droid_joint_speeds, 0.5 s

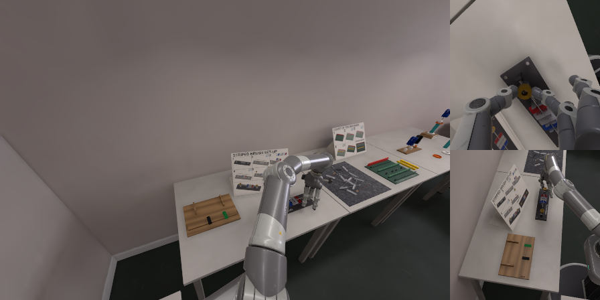R joints 42 74 -57 54 31 88 110, 369 -664 70, 0 -1 -100, -73 69 0, 23, tips 0 -25 176, 30 94 176, 0 22 177, -30 96 176. Torso joints 760. Camera 19 115 850, 75 -38 -55, -45 -89 0

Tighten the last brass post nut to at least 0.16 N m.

[-0.04, 0.06, -0.15, -0.01, 0.11, 0.08, 0.77, 0.95, 0.000, 0.000, 0.000, 0.000, 0.000, 0.000, 0.000, 0.000, 0.000, 0.000, 0.000, 0.000, 0.000]
